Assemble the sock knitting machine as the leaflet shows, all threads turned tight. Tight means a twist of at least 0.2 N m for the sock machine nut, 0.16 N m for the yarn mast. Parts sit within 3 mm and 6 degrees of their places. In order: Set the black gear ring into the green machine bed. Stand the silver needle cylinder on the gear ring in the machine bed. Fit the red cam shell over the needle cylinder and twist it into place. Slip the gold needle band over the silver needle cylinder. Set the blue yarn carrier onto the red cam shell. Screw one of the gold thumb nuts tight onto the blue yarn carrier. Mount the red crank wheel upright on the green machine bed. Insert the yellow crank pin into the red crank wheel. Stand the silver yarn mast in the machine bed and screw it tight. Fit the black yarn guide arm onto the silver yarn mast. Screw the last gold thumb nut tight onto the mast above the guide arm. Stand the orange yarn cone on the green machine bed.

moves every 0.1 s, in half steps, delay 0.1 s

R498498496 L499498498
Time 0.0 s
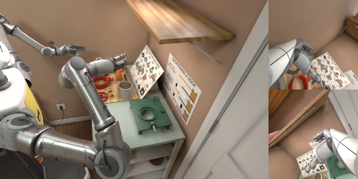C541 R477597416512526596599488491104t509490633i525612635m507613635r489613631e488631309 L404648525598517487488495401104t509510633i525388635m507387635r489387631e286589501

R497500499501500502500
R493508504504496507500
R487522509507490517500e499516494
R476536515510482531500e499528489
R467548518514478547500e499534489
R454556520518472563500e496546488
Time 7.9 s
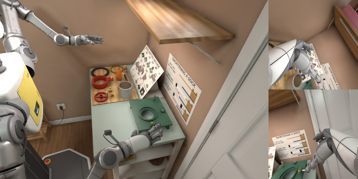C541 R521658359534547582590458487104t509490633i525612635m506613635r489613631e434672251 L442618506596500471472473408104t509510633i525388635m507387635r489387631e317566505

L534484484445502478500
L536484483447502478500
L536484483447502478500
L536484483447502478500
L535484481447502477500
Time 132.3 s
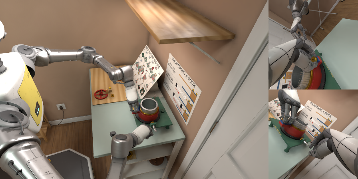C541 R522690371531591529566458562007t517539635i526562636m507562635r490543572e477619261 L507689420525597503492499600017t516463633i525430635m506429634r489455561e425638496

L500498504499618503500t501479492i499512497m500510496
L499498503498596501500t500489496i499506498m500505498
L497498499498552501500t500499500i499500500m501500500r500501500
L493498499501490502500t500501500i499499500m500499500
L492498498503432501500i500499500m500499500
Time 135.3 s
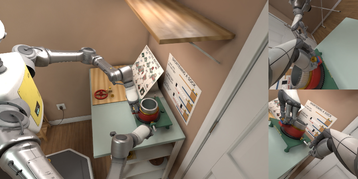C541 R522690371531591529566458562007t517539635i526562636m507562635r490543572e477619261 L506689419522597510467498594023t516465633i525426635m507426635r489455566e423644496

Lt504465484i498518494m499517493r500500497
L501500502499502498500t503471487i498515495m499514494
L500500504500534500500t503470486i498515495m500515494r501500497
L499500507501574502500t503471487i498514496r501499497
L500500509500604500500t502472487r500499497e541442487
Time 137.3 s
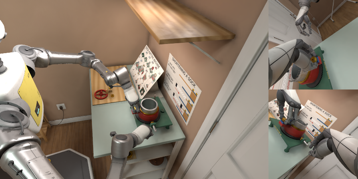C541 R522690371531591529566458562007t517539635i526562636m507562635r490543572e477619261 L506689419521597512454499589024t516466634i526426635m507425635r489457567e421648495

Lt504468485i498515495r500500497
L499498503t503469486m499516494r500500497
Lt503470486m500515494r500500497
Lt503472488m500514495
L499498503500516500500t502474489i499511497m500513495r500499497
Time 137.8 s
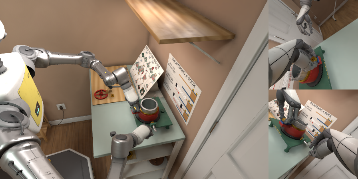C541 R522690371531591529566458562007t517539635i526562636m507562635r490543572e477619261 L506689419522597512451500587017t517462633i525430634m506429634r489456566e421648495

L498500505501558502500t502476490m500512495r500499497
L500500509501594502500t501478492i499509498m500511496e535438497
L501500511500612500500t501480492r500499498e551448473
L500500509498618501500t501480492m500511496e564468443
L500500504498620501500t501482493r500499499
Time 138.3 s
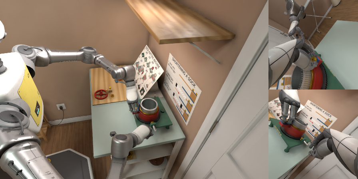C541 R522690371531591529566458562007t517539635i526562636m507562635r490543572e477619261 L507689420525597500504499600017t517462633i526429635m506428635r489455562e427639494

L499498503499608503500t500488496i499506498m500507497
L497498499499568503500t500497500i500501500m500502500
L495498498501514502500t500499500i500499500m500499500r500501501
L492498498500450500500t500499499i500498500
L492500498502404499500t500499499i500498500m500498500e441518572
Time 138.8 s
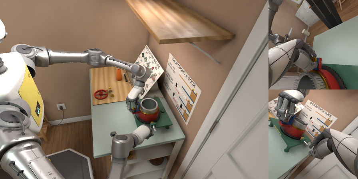C541 R523690371530591529566458562007t517539635i526562636m507562635r490543572e477619262 L507689420518597483567500574019t516464634i526430635m506428635r489454561e438635481

L492500498500386500500t500499499i500498500
L494498497499386498500m500499500
L495498491498388496500e446556531
L497498490496394497500t499504501i499498500m501499500r500501510e458580502
L499498494495428496500t499502501i499500500m501501500
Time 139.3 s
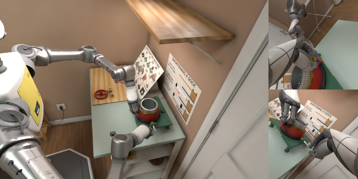C541 R522690371531591529566458562007t517539635i526562636m507562635r490543572e477619261 L506689420523597507481498598022t516464633i526426635m506425635r489455562e424641496

L499496498498470496500t501487497i499507499m501508498r500501506
Lt503472489i498515496m500515495r500499498
L499500503500508500500t504466484i498517495m499516493r500500497
L498502505500546500500t503468485i498514495r500500497
L500502509501586502500t503469486i498515495m500515494r500500497e529442503
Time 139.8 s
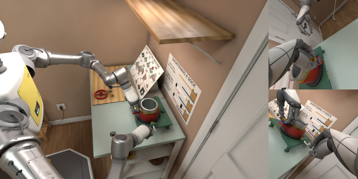C541 R522690371531591529566458562007t517539635i526562636m507562635r490543572e477619261 L506689419522597512453500588017t517462633i525430634m506428634r489456568e421648495

L500500509501608502500t503471487e546446480
L500500509500616500500t502473488r500499497
L501500506498620501500t502474489i499514496m500514495r500499497
L500500504499616503500t501479492i499511497m500511496
L498498501499580503500t500492497i499504499m500504498r500500501
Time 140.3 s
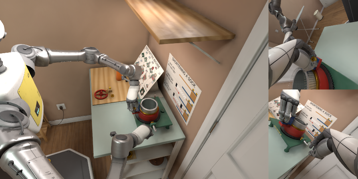C541 R522690371531591529566458562007t517539635i526562636m507562635r490543572e477619261 L507689420523597491538499592017t517462633i525430634m507428634r489455564e432637488

L495498498499532503500t500499500i499499500m499500500r500501502
L492500498500468500500t500500499i499498500m500499500
L492500498502416499500i500498500
L492500498502388499500t500499499m500499500e433516579
L494498497499384498500i500499500
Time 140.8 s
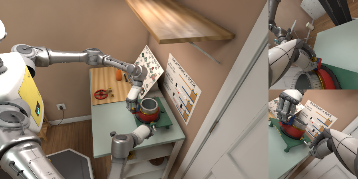C541 R522690371531591529566458562007t517539635i526562636m507562635r490543572e477619262 L507689420522597490545499589021t516464633i525428634m507426634r489456565e434637486

L495498491497388499500e444544539
L497498490496390497500t499505502i500497501m500499501r500501506e454580507
L498496492496418497500r500501507e470572491
L498496496498458496500t500493499i500504500m500504499r500500504e487534493
Lt502476492i499513497m500512496r500499498
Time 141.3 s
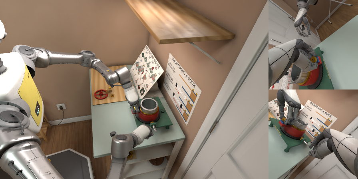C541 R522690371531591529566458562007t517539635i526562636m507562635r490543572e477619261 L506689419521597511455499590027t516468634i525424635m506424635r489457570e421648495

L499500503501500497500t504464483i498519494m500519492r500500497
L498500505500534500500t504467485m500515494r500500497
L498502508501576502500t503468486i498514496m499515494r500500497e523446506
L499500510501604502500t503471487r500500497
L499500507498614501500t503472488i498514496r500499497
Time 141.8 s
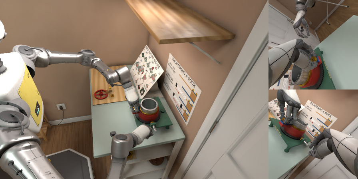C541 R522690371531591529566458562007t517539635i526562636m507562635r490543572e477619261 L506689419524597508473499596016t517462633i525430634m506429634r489456567e423644496

L501500506498620501500t502474489i498513496m501514495r500499497
L502500504498620501500t502477491i499512497m501512496
L500498500499592503500t501489496i499506498m500506498r500501500
L496498497499548503500t500500499i500499500m499500500r500501502
L494500497501486502500t500500499
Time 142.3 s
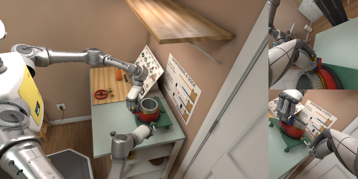C541 R523690371531591529566458562007t517539635i526562636m507562635r490543572e477619262 L507689420521597485559500581017t517462633i526430635m506428634r489455563e438635482

L492500498502428499500t500499500i500499500m500499500
L490500499502394499500t500499500i500499500m500499500
L492498498500386500500i500499500
L494498494497386499500m500500499e444530548
L498498492498388496500e450566518
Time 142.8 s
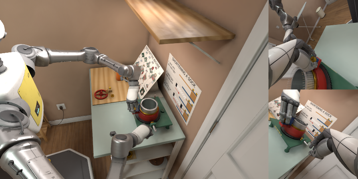C541 R522690371531591529566458562007t517539635i526562636m507562635r490543572e477619261 L506689420523597499512498599022t516464633i525427635m505425635r489456565e428639493

L498498492497406495500t500502501i500498500m502499500r501500506e465576494
L500498496498446496500t500492498i499504499m501505499r501500505
Lt502477492i499511498m501511497r500500501
Lt504465484i498518495m500517494r500500497
Lt504467484i498515495
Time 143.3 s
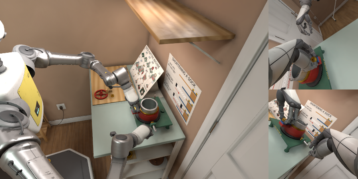C541 R522690371531591529566458562007t517539635i526562636m507562635r490543572e477619261 L506689419521597512451500587019t516463633i525429634m506427634r489456569e421650494

Lt503468485i498515495m499516494r500500497
Lt503470487i498514496r500500497
L498498505500520500500t503473488i498513496m499514495
L499500507500562500500t502475490i498511497m500513496r500499497
L499500510500598500500t502478491i498510497m500511496r500499497e537442496
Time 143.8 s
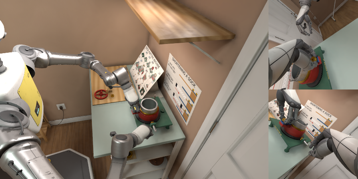C541 R522690371531591529566458562007t517539635i526562636m507562635r490543572e477619261 L506689419522597511455500589016t517462633i526430635m506428634r489456565e421649495

L501500511501614502500t501480492i499509497m500510496e554452469
L502500508499618503500t501481493m500510496r500499498
L502500504498620501500t501482494i499509498
L500498500498604501500t500489496i499506498m500506498
L497498499499562503500t500498499i500501500m500501500r500501501
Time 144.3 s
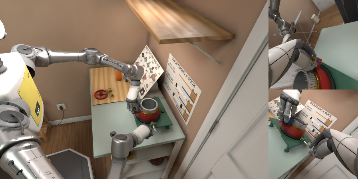C541 R522690371531591529566458562007t517539635i526562636m507562635r490543572e477619261 L507689420522597489546499589017t517462633i525430634m506428634r489455561e434638486

L495498498501506502500t500499500i500499500m500499500
L492498498502444499500t500499500i500498500
L492500498502402499500t500499500i500498500m500499500e438520574
L492500498500384500500t500500499i500498500m500499500
L494498494497382499500e439528556
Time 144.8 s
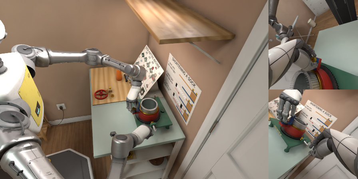C541 R522690371531591529566458562007t517539635i526562636m507562635r490543572e477619261 L507689420523597493537499593021t516465634i525428634m506426635r489456562e432638488

L495498491496384497500e446566522
L498498492498400496500t500502501i500500501m501499500r500501510e460580497
L500498496498438496500t500499500m501501500r500501509e480554488
Lt501484495i499507498m500508497r500500505
Lt503469487i498515495m499516494r500499498
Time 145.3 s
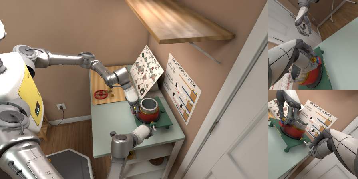C541 R522690371531591529566458562007t517539635i526562636m507562635r490543572e477619261 L506689419521597512452500588024t516466633i526427635m507425635r489457569e421650494

Lt504466484i498516494m499517493
Lt504467485i498514496r501500497
Lt503467485r501500497
L500498504500512500500t503472487i498511497m500513495
L501500506500552500500t502477491i499508498m500511497r500499497
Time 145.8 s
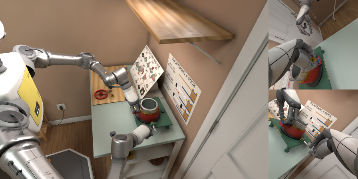C541 R522690371531591529566458562007t517539635i526562636m507562635r490543572e477619262 L506689419522597512452500588016t517462633i525431634m506428634r489456566e421650494

L505500509499592503500t501482493i499506498m500508497r500499497e535442497
L505500509499612503500t500485495i499505499m500508498r500499497
L506500506498618501500t500487496m501507498r500499497
L505498504498620501500t500489497i499505499
L504498503498612501500t500492498i500504499m501505499
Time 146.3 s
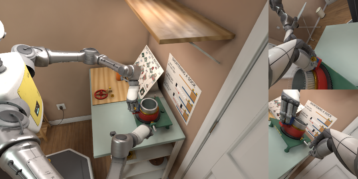C541 R522690371531591529566458562007t517539635i526562636m507562635r490543572e477619262 L507689420524597496522499598018t517462633i525428635m506427635r489454562e429640491

L500498500498572501500t500498499i500501499m500502499r500500501
L496498497500520500500t500500499i500500499m499500500r500501501
L494498497501456502500t500501500i500499500
L492498498500408500500m500499500
L493498499500384500500
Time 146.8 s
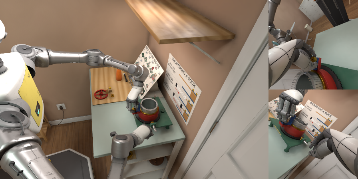C541 R522690371530591529566458562007t517539635i526562636m507562635r490543572e477619262 L507689419521597489550500587021t516464633i525427635m506426635r489455562e437637482

L494498497499382498500
L496498493499384498500i499500500
L500498491498394496500t499503502i500498501m501500500r500502509
L502498495498430496500t499502501i500501500m501501500
L499498498498470496500t500496499i500504499m500503499r500501506
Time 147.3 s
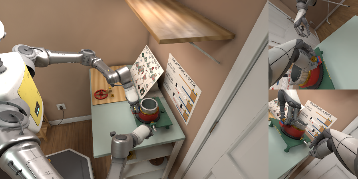C541 R522690371531591529566458562007t517539635i526562636m507562635r490543572e477619261 L506689418521597511456499590024t516466634i525425635m507425635r489457566e423645495

L502500504499494498500t501487496i499508498m500507498r500499498
L501502506500508500500t501486496m500507498r500500497
L500502509501546502500t501487496r500500497
L501502511501584502500t501487496r500500497
L502502512500606500500t500489497i499505499r500499497
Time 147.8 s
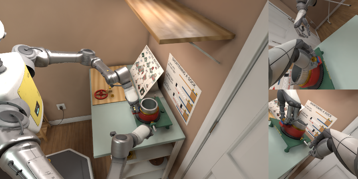C541 R522690371531591529566458562007t517539635i526562636m507562635r490543572e477619262 L506689419523597508469499595018t516463633i525429635m507428634r489457567e422645496

L503500510498614501500t500490497r500499497
L501498506499618503500t500491497i499508498r500499497
L501498502499618503500t500492498i500507499m500504499
L499496498498584501500t500496499i500503499m500501499r500501500
L496496497t500499500i500499500m500499500r500501502
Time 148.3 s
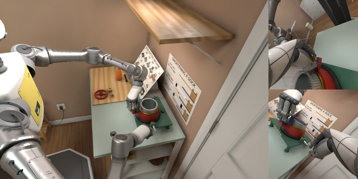C541 R523690371531591529566458562007t517539635i526562636m507562635r490543572e477619262 L507689420521597487554499584019t516463633i525427635m507428634r489455562e436635484

L494498497501474502500t500499500
L492498498501420502500t500500499i499498500m500498500
L492498498500392500500
L492498498499386498500i500499500
L494498494499388498500e445534546
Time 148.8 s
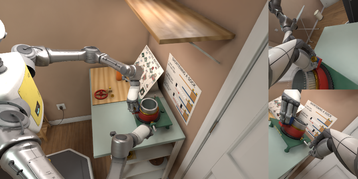C541 R522690371531591529566458562007t517539635i526562636m507562635r490543572e477619261 L507689420523597497518499598023t516465633i525425635m506426634r489456564e431636490

L497498490498392496500m500501500e456566515
L498498492498414496500t499505501i501502500m500502501r500500507
L498496496498454496500i501504500m500503501
Lm500504501
Lt500501500i500504500m500505500
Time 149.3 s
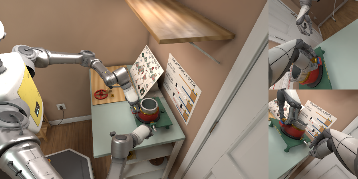C541 R522690371531591529566458562007t517539635i526562636m507562635r490543572e477619261 L506688418521597512451500587025t515469634i526428635m506428635r489456570e422647495

L501504506500524500500t500501500i500504500
L500504509501566502500i500499500m500501499
L501502511501598502500t500495499i499501500m500503499r501500499e538442491
L501498511500612500500t501489498i499503499m500505498r500500497e552458465
L499496507498616501500t501486496i499506498m500507497r500500497
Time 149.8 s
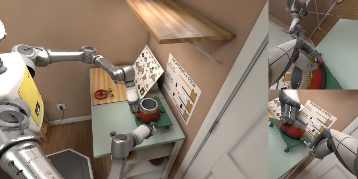C541 R522690371531591529566458562007t517539635i526562636m507562635r490543572e477619261 L507690419525597502497499600021t516467633i526429635m506431635r489456571e425640496

L500494504498618501500t501489497i499507498m500505498r500500497
L498494501496604502500t500493498i500505499m500502499r500500499
L497496499499562503500t499500500i500501500m500499501r500500501
L495498498501506502500t500502500i500499500m500497501r500500502
L494498497503444501500t500502500m500497501
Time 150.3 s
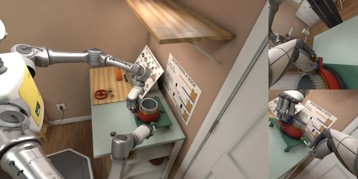C541 R523690371530591529566458562007t517539635i526562636m507562635r490543572e477619261 L508689420518597483567500574019t516466633i525428635m506433635r489456568e439635480

L493500499502402499500t500502500i500498500m500497500e442514574
L492498498500386500500i500499500
L493498495497388499500
L495498491496390497500m500499500e449558527
L497498490498400496500t500500501i500501500m501501501r500500502e462580500
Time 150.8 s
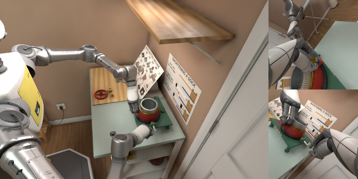C541 R522690371531591529566458562007t517539635i526562636m507562635r490543572e477619261 L507689420523597502497498600024t515469633i525427635m506430635r489456569e427637495

L499496494498434496500t500501501i500504500m501503501
L500496500498472496500i500504500
Lt500499500i500505500m500502500
Lt501494499i500500499m499502499
L500500504500498500500t501489497i500501499m499503498r500500498
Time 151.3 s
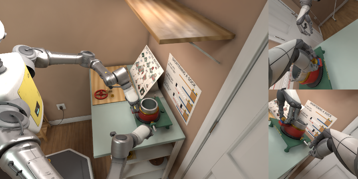C541 R522690371531591529566458562007t517539635i526562636m507562635r490543572e477619261 L506689418522597512451500587024t515473635i525432635m507433636r489456571e421648495

Lt502483496i499503499m500506498r500500497
Lt502483496m500506498
Lt501484496i500504499r500500497
Lt502481495i500504499m499508496r500500497
L502500504498502501500t503472490i499508497m499514494
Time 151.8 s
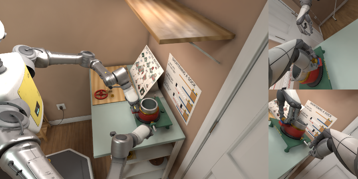C541 R522690371531591529566458562007t517539635i526562636m507562635r490543572e477619261 L506689419522597512451500587019t515470634i525435634m507433635r489455568e421648495

L500500504498504501500t503469488i499509497m499515493r501499497
L500500504500518500500t503468488i499509497m500515493
L500500504500532500500t503470489m500516493r500499497
L500498504500542500500t503471489r500499497
L500500504498544501500t502472490i498509497m499515493
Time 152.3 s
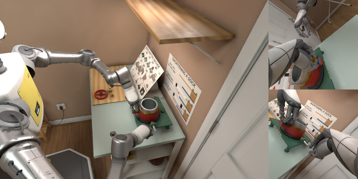C541 R522690371531591529566458562007t517539635i526562636m507562635r490543572e477619261 L507689419523597509465500594017t516468634i526435634m507434635r489454564e422645496

L500500504500546500500t502474491i498508497m499514494r500499497
L499498503500544500500t502476492m499513494
L498498501500530500500t502477492r500500498
Lt502477492
Lt502477493m499512495
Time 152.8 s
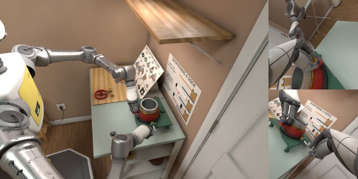C541 R522690371531591529566458562007t517539635i526562636m507562635r490543572e477619261 L507689419525597501495501600017t516468634i525433634m507434635r489453560e425640495

Lt502476493
Lt502472490i498512496m499515493
L500500500t504464485i498516494m499518491
L500500500501504502500t504463484i498517494
L498500501500518500500t504462483i498518493m500519490
L499500503500530500500t504463483
L499500503500538500500t503463484
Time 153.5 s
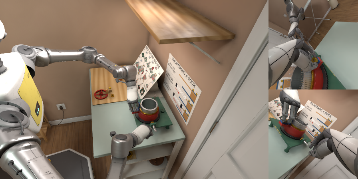C541 R522690371531591529566458562007t517539635i526562636m507562635r490543572e477619261 L507689419524597500500500600016t516467634i526434634m505435635r489453560e426639495

L498500501500538500500t503464484
L496498502500526500500t503465485m500517491
L496498500t503466485i496518493m500516492
Lt503467486m500515492
Lt502467487i497517494m500514493
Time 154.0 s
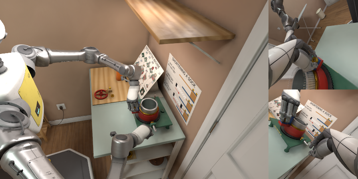C541 R522690371531591529566458562007t517539635i526562636m507562635r490543572e477619261 L507689419523597494523501597016t516467634i526433634m506437635r489453560e430638491

Lt502468487
L498500496t502468487
L499500494t502469488
Lt502469488i497516494m499513493
Lt502469488
Lt502470488m500513494
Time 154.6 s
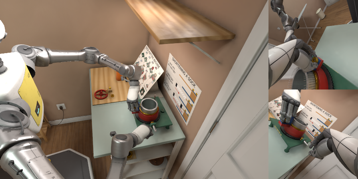C541 R522690371531591529566458562007t517539635i526562636m507562635r490543572e477619261 L507689419523597494523500597016t516467634i526433635m506437635r489453560e430638491

Lt502470488
Lt501477492i498512496m500510495
Lt500492498i499504499m499504498
Lt500499500i500499500m499500500
Lt500500499m499499500
Lt500499500i500499500m500498500
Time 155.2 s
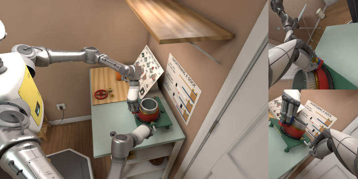C541 R522690371531591529566458562007t517539635i526562636m507562635r490543572e477619261 L507689419523597494524500597018t515469634i526433635m506437635r489453560e430638491

Lt500499500i500499500m500498500
Lt500501500i500497500m500496500
Lt499504499i500494500m500492500r500501503
Lr500503506
Lt500502500m501495501r500503507
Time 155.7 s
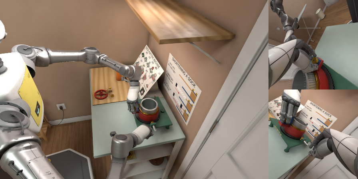C541 R522690371531591529566458562007t517539635i526562636m507562635r490543572e477619261 L507689418523597494524500597028t515473634i526428635m506430635r489454562e430638490

Lt500499501i500500501r500502507
Lt500498500m501499500r500500505
Lr500500503
Lr500500502
hold
L496498500500496500500
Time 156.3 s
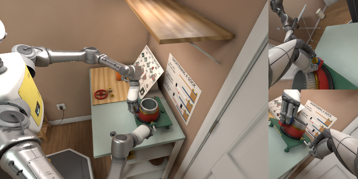C541 R522690371531591529566458562007t517539635i526562636m507562635r490543572e477619261 L507689419523597494524500597029t515472634i526427636m507427635r489457571e430638490

L494496501502470499500
L493496504502440499500
L492496502502422499500
L493496499499422498500
L495496496498448496500
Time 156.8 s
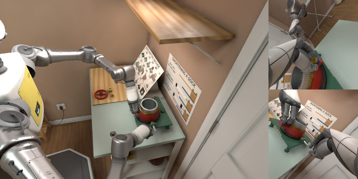C541 R522690371531591529566458562007t517539635i526562636m507562635r490543572e477619261 L506689419523597506482499598029t515472634i526427636m507427635r489457571e425639496

Li500503499m500501500
Lt501496501i500506500m500504501
L498500501500504500500t501493501
L496498502500520500500t501496500i500504500m500505500
L497498504500536500500t500499500i500504500m500506500
